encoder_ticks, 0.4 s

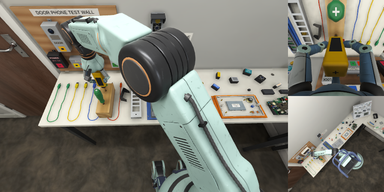R joints -43 40 63 -8 68 -15, 454 423 183, 3 0 -100, 50 87 2, 41, tips 0 -30 145, 26 14 145, -23 12 145. Torso joints 249. Base. Camera 42 209 682, 52 -1 -85, -1 -100 0
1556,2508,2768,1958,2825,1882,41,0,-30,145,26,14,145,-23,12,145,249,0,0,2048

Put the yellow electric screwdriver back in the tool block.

1557,2515,2781,1958,2805,1883,26,1,-1,130,-6,-16,119,-7,-1,136,249,0,0,2048
